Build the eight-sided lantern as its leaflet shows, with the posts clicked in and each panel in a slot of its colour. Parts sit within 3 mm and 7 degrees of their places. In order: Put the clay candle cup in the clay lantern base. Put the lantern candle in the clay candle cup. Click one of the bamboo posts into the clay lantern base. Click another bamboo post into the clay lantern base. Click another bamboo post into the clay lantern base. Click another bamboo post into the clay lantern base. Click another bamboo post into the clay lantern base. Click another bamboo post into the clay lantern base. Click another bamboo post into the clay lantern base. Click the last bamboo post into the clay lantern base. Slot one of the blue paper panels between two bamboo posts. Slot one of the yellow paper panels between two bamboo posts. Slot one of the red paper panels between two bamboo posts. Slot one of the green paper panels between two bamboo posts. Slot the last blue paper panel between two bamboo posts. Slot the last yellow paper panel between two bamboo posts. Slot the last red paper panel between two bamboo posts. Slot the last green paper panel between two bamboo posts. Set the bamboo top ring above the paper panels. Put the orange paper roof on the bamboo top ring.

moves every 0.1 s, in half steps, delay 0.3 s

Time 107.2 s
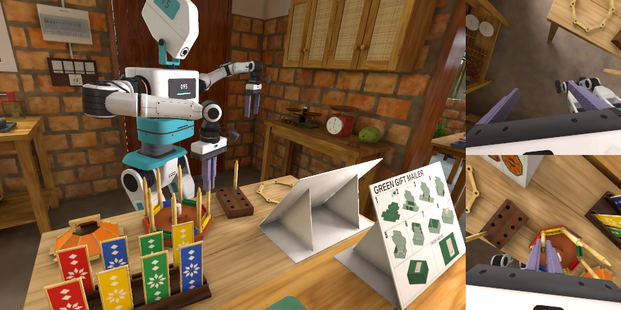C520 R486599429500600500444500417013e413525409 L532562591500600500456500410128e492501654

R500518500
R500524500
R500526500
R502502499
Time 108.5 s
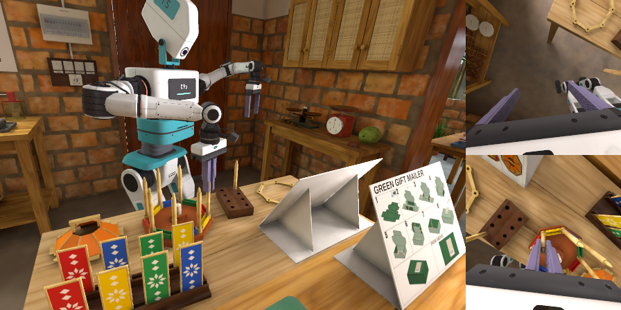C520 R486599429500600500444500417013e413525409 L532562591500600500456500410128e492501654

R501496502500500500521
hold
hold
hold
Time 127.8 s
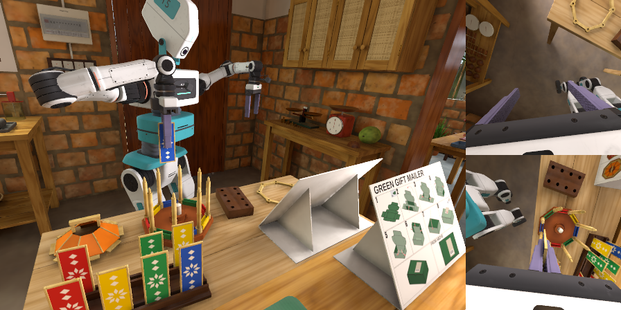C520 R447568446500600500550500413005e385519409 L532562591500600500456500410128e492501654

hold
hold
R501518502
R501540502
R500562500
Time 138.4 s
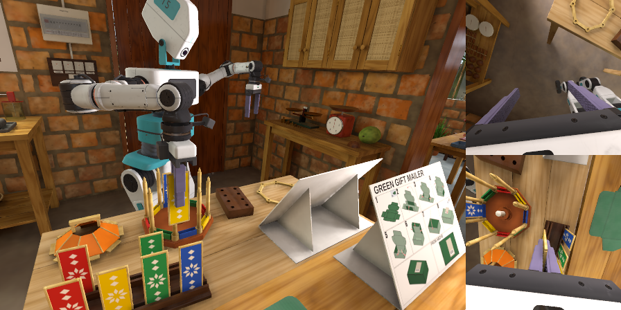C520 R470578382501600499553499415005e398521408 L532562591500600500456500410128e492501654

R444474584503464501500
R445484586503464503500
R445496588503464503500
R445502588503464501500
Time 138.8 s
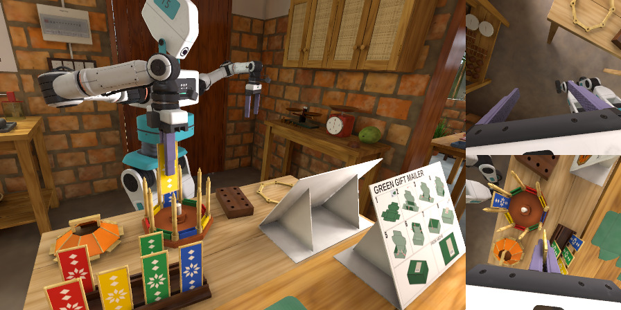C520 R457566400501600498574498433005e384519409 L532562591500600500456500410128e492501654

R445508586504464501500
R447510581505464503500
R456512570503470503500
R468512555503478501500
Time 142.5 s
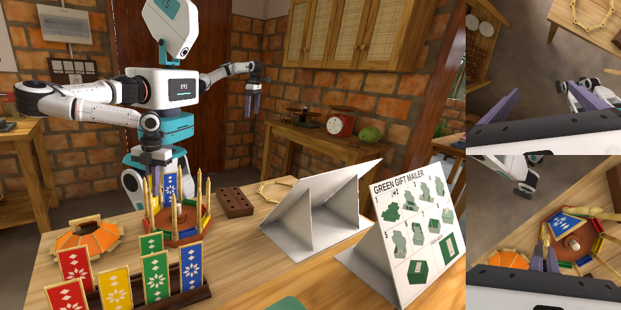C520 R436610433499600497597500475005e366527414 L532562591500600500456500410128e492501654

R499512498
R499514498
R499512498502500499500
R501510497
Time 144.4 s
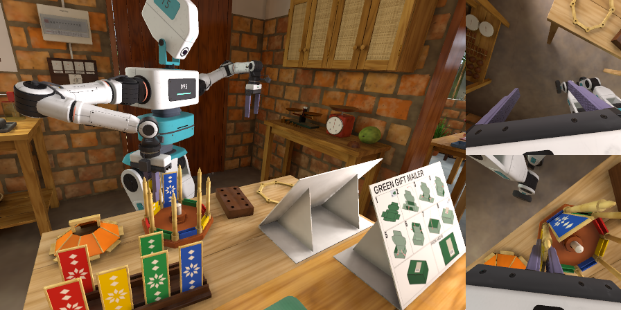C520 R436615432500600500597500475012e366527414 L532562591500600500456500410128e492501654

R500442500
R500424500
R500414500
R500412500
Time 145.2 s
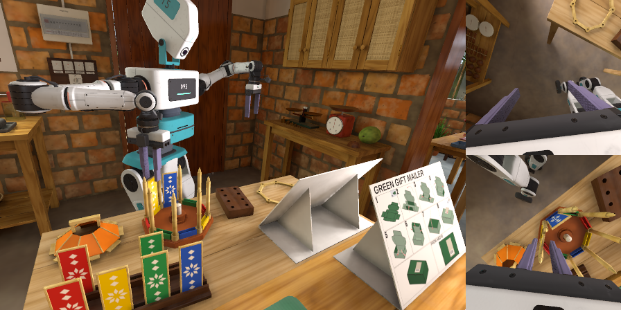C520 R436589432500600500597500475033e363525416 L532562591500600500456500410128e492501654

R501488502
hold
R500500500
hold
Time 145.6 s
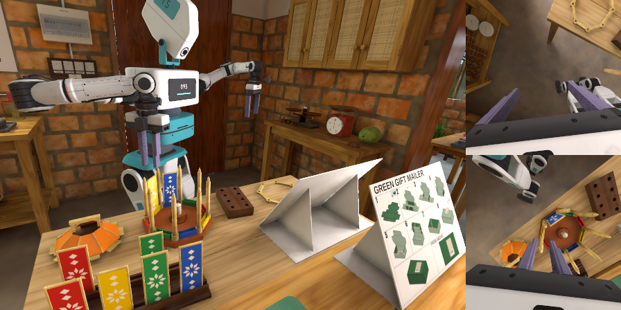C520 R436580432500600500597500475033e364525415 L532562591500600500456500410128e492501654

B501500499
B510500493
B524500481
B537499471
B542499468
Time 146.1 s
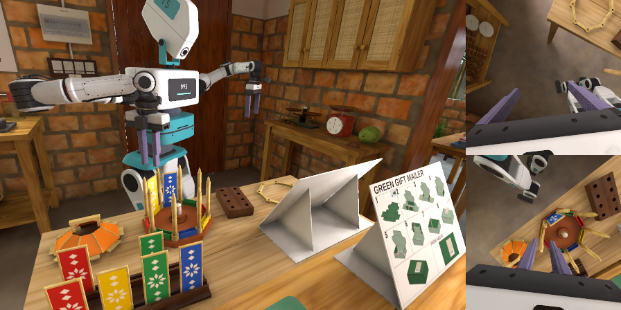C520 R436579431500600500596500473033e364525415 L535562588500600500455500411128e494501653

L501500497 B536499473
B522499483
hold
hold
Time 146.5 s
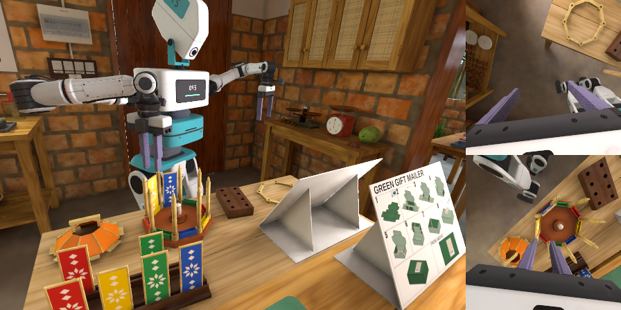C520 R442580420500600500594500465033e367525412 L554562568500600500447500415128e518501637

hold
hold
L502502499
hold
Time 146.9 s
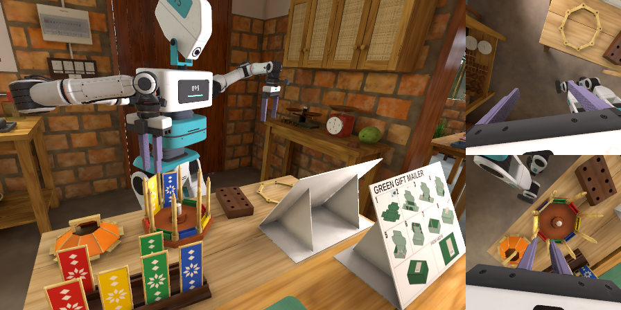C520 R441579421500600500594500465033e368525411 L553562568500600500447500415128e520501635

hold
hold
R494502481500506500500
R489506460500512500500
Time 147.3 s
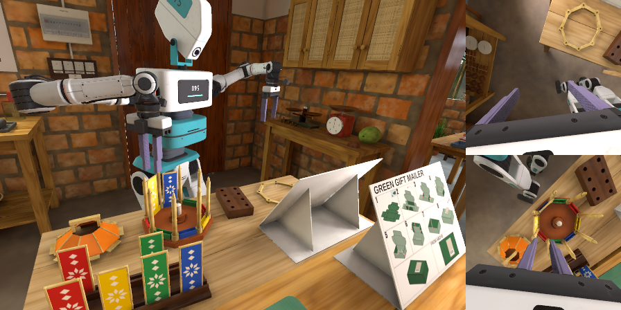C520 R441580420500600500594500465033e368525411 L553562568500600500447500415128e520501635

R481510439500518500500
R478510421500524500500
R474512412500528500500
R473512408498530501500
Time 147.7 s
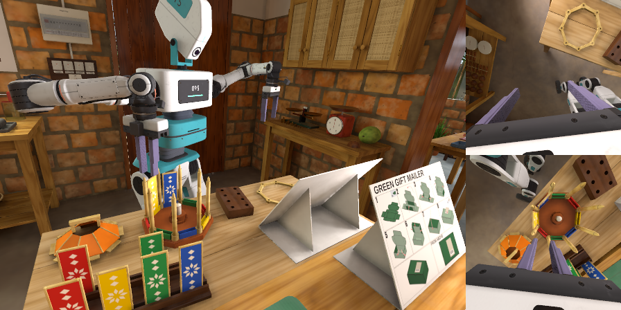C520 R438581410500600501589500455033e364525413 L553562568500600500447500415128e520501635

R473512408498530501500
R473512406498528501500
R473514406498528501500
R474514405498528501500
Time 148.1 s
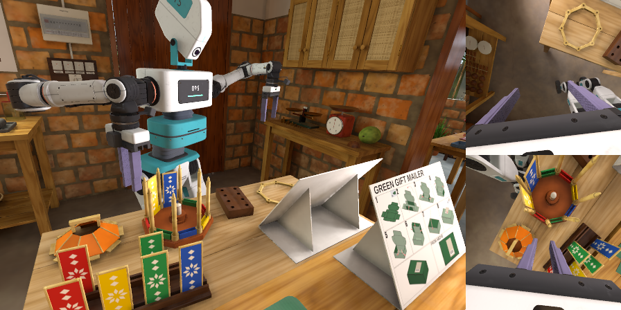C520 R432584389500600501576501436033e362525415 L553562568500600500447500415128e520501635

R474512405498528501500
R475512407497530499500
R476512411497528499500
R478512415498526501500
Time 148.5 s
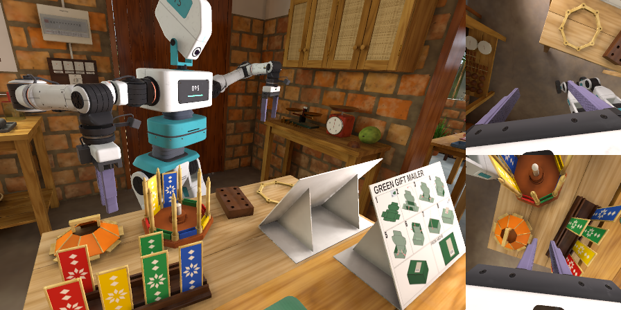C520 R426587368500600501560501420033e365525412 L553562568500600500447500415128e520501635

R483508432496520501500
R488506451496514501500
R492504469498510501500
R496502482498506501500
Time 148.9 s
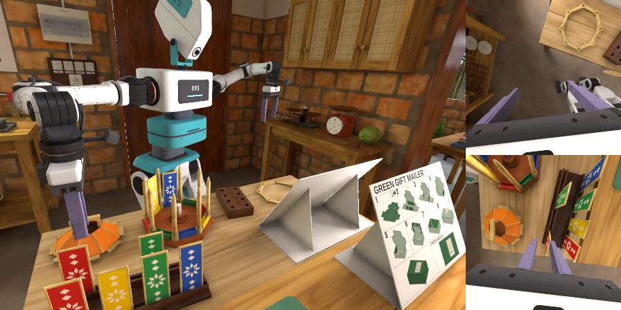C520 R422589352500600501545501411033e372526408 L553562568500600500447500415128e520501635

R499500492
R501500497
hold
hold
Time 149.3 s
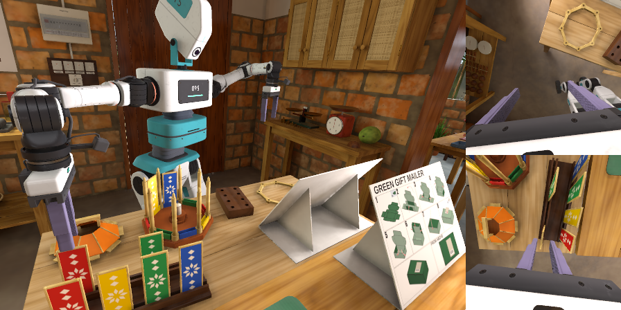C520 R421589348500600501542501409033e375526407 L553562568500600500447500415128e520501635

hold
R500516500
R500534500
R500550500
R501560502
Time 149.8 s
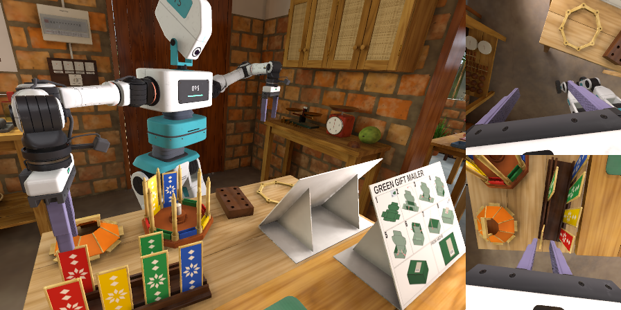C520 R421591348500600500542500409033e375526407 L553562568500600500447500415128e520501635

R503564501
R502564499
R500560500
R500554500
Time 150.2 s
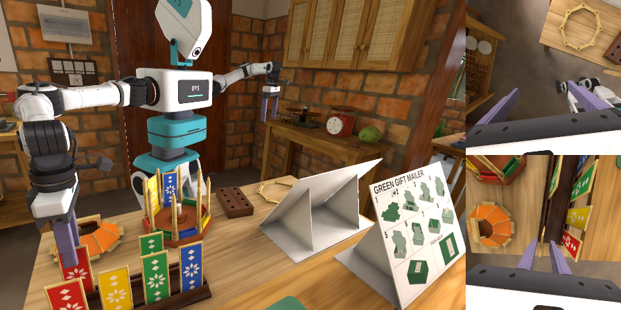C520 R421604348499600500542501409033e375527407 L553562568500600500447500415128e520501635

R500540500
R500526500
hold
R498502501
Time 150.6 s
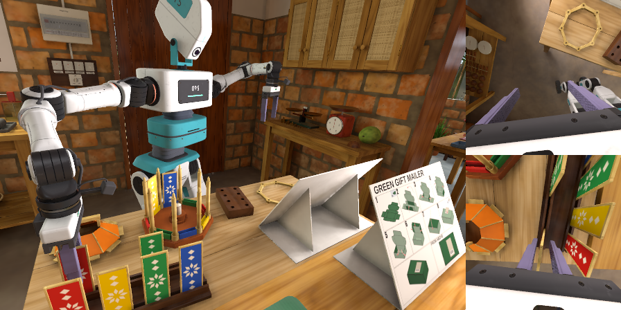C520 R421616348499600500542501409033e377529406 L553562568500600500447500415128e520501635

R500500500500500500468
R500500500
hold
hold
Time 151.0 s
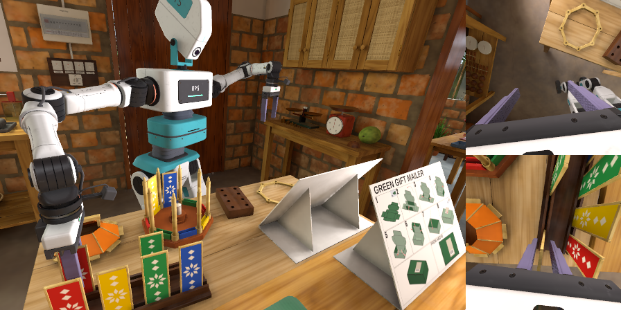C520 R421617348500600500542500409033e377530406 L553562568500600500447500415128e520501635

hold
hold
hold
hold
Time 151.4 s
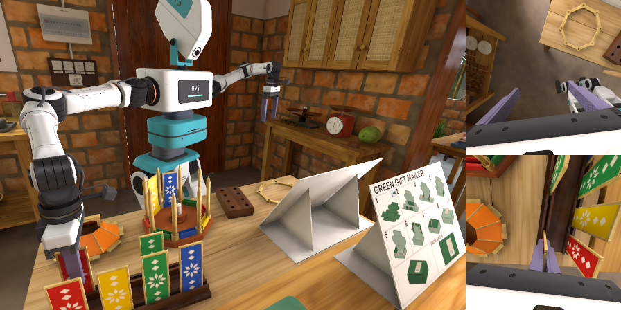C520 R421617348500600500542500409005e377530406 L553562568500600500447500415128e520501635

R500478500
R500458500
R501454504500504500500
R504458511500508500500
R506458525500516500500
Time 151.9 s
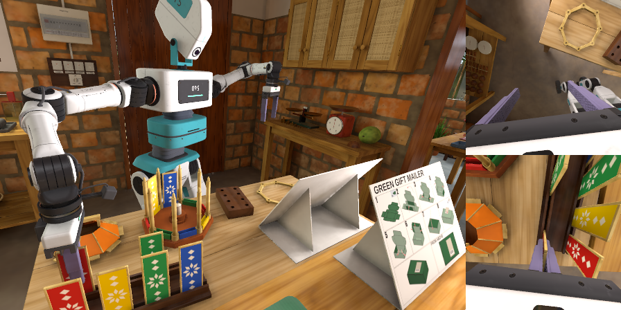C520 R421612348500600500542500409005e376529407 L553562568500600500447500415128e520501635

R511456540500526500500
R515456550500532500500
R514458554502534499500
R515458556502536499500
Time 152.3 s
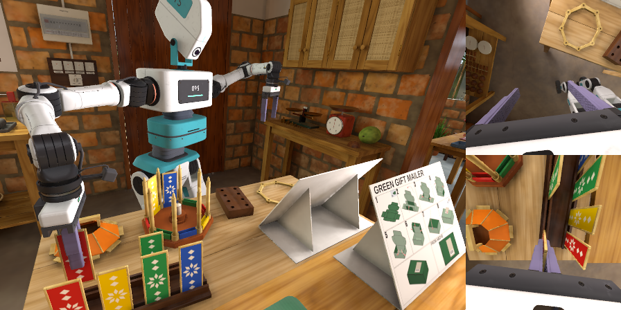C520 R423602354500600499530499405005e372526409 L553562568500600500447500415128e520501635

R517458556502536499500
R517460556502536499500
R517462556502536499500
R517462556502536499500
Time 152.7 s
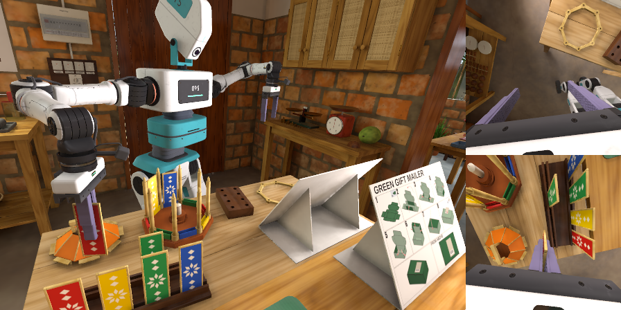C520 R426593366500600499503499400005e366524412 L553562568500600500447500415128e520501635

R515462556503536501500
R515464556503538501500
R517464556502538499500
R517464556500536500500
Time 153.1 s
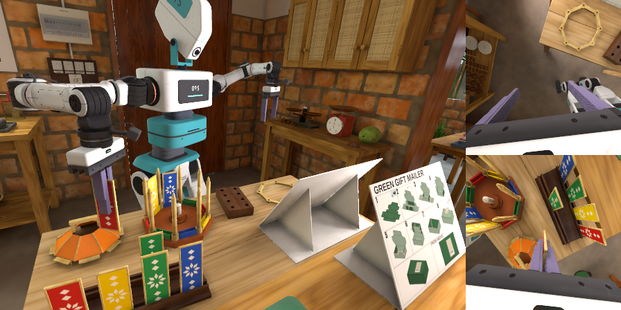C520 R429585377500600499479499402005e363523414 L553562568500600500447500415128e520501635

R517466556500536500500
R516468554502536499500
R517468556503536501500
R517468556503536501500
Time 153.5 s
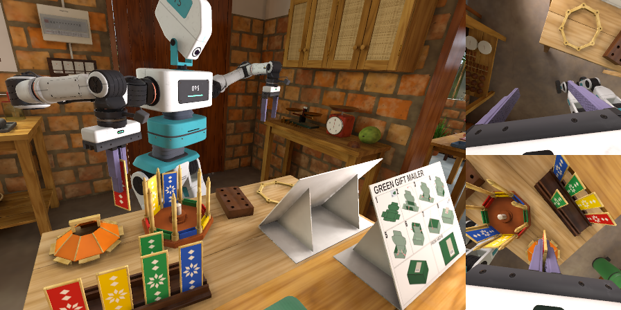C520 R433576391500600499449499414005e362523415 L553562568500600500447500415128e520501635

R516472554502536499500
R513478552502534499500
R512484549500532500500
R511492539500526500500
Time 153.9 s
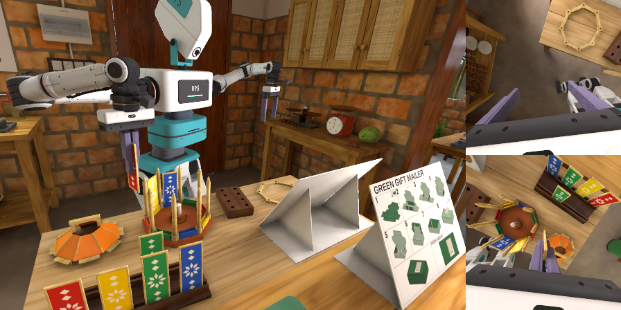C520 R436570402500600500429500429005e364523413 L553562568500600500447500415128e520501635

R509500527503518501500
R505508515502510499500
R503512508
R501506504500502500500
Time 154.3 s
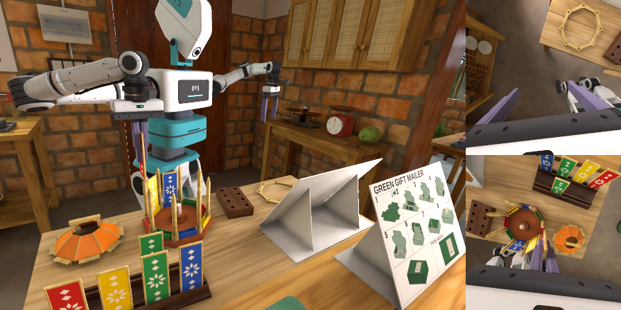C520 R438567412500600500415500447005e367523411 L553562568500600500447500415128e520501635

R500502500
hold
R500500500
hold
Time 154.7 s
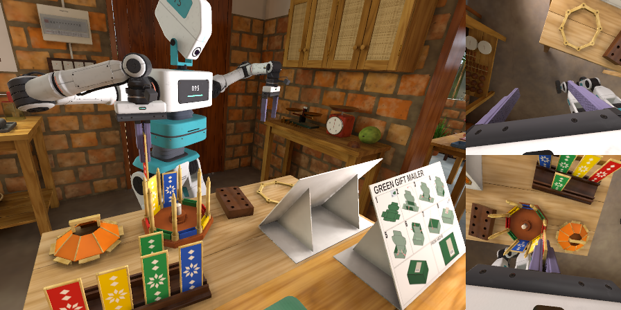C520 R439569413500600500414500449005e367523412 L553562568500600500447500415128e520501635

hold
R500518500
R500540500500502500500
R500562500
R500580500
R500590500
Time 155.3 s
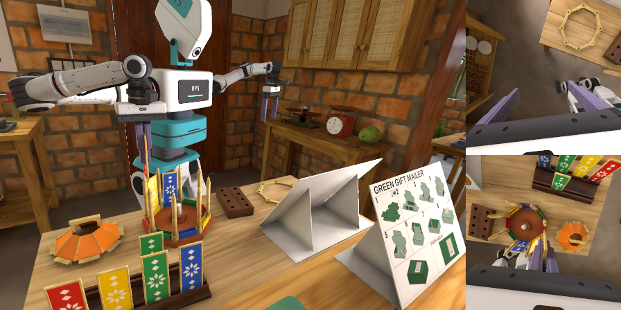C520 R439572413500600500414500450005e366523412 L553562568500600500447500415128e520501635

R500592500502500499500e496506501
R500588500504500501500
R499580498505500503500
R500564500
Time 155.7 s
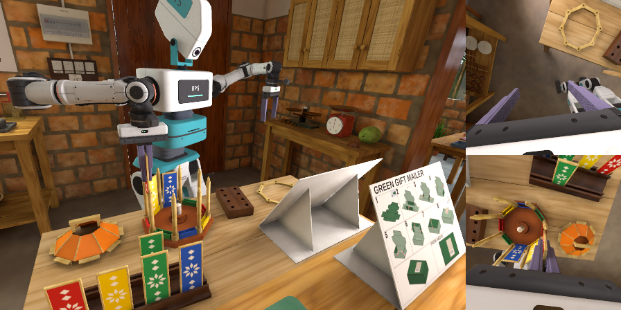C520 R439593413499600501413500450005e364524413 L553562568500600500447500415128e520501635

R500544500503500501500
R500526500
R500514500
R500510500
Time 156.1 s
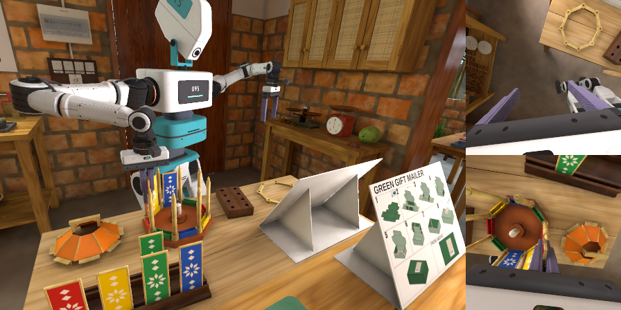C520 R439606413497600504413500450005e367525412 L553562568500600500447500415128e520501635

R500508500
hold
R501500497
R501500497497500499500
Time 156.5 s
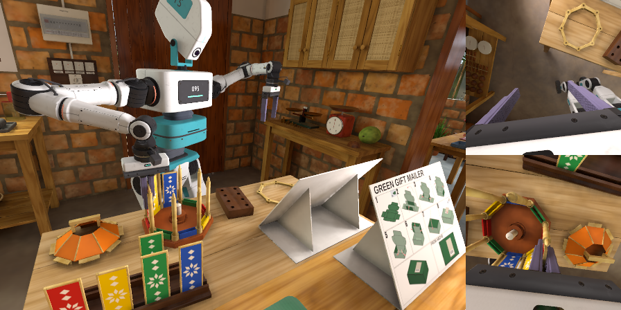C520 R439610413497600505413500450005e367526411 L553562568500600500447500415128e520501635

R501500497
R501502497
R501502497497500499500
R501504497
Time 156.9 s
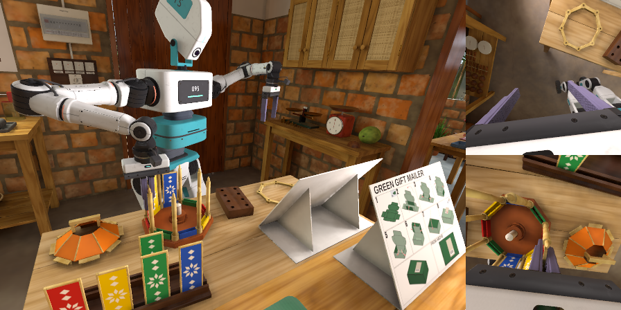C520 R439610413498600504413500450005e367526411 L553562568500600500447500415128e520501635

R500504500
R501508502497500499500
R499510503
R497512503497500499500
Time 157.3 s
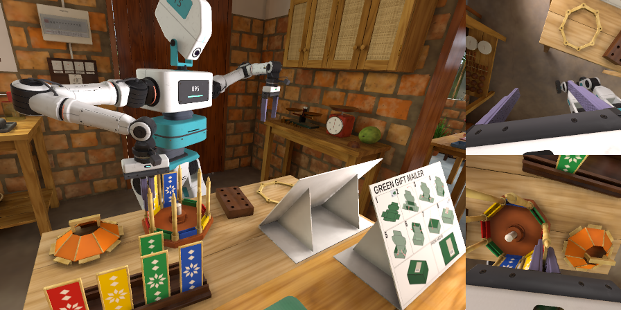C520 R439611413498600502413500450005e367526411 L553562568500600500447500415128e520501635

R497514503
R499512503499500498500
R500508500
R500504500
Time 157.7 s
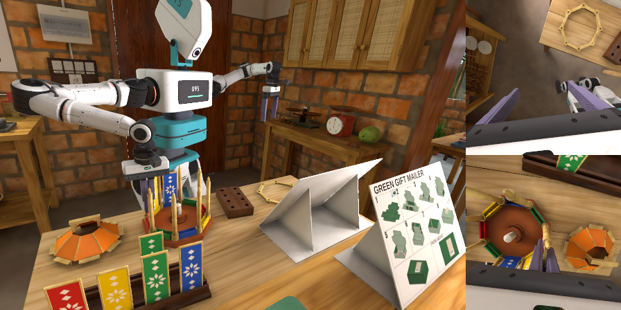C520 R439613413499600500413500450005e367525412 L553562568500600500447500415128e520501635

hold
hold
R500502500500500500510
R500502500500500500507
hold
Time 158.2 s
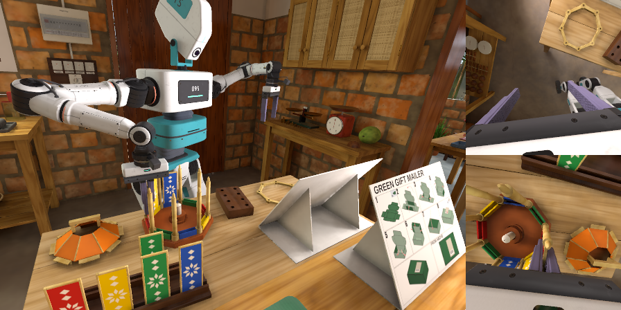C520 R439615413500600500413500450005e367525412 L553562568500600500447500415128e520501635

hold
hold
hold
hold
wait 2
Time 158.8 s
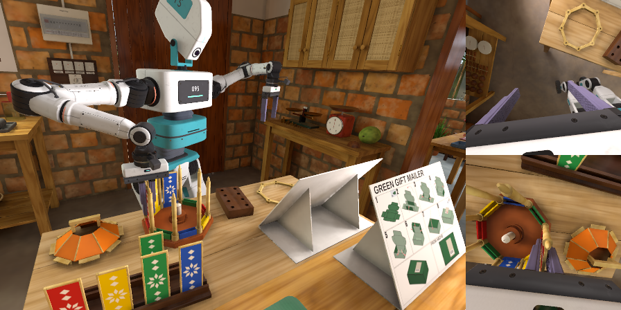C520 R439615413500600500413500450012e367525412 L553562568500600500447500415128e520501635

hold
R500496500500500500521
R500490500
R500474500
R501454502
R500428500
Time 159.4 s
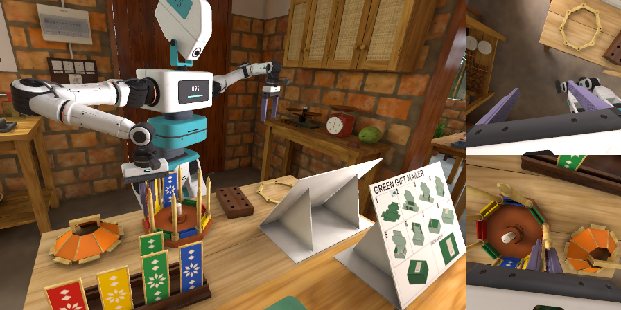C520 R439614413500600500413500450012e366525412 L553562568500600500447500415128e520501635

R499408498
R500398500501498502500
R501396497501496502500
R504404488500490500500
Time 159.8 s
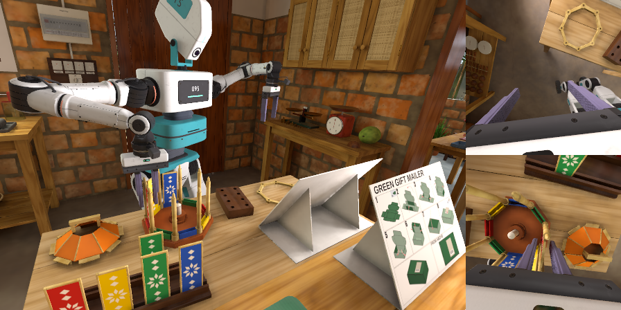C520 R439601413500600500413500450033e364523414 L553562568500600500447500415128e520501635

R508418478500482500500
R513442468503474501500
R515464463503468501500
R516486459501464502500
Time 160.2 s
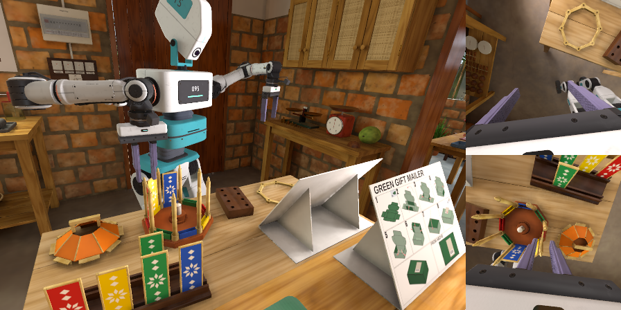C520 R439579411501600499416500445033e365523413 L553562568500600500447500415128e520501635

R515502457498464501500
R517512456498464501500
R518516458500462500500e516502490
R516518459500462500500e515500493
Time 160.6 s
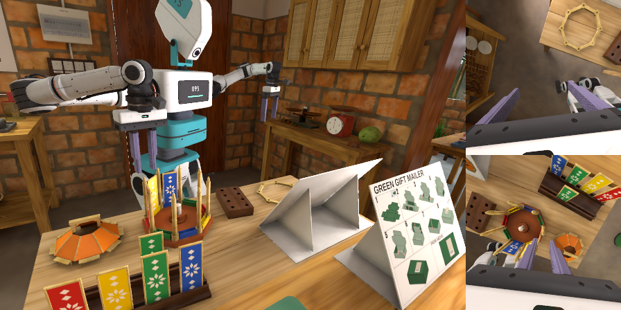C520 R442573403500600501433500426033e371525409 L553562568500600500447500415128e520501635

R515520457499464498500e515502493
R515520457499464498500e516502492
R516520459498464501500e518502492 Le499498498
R516520459498464501500
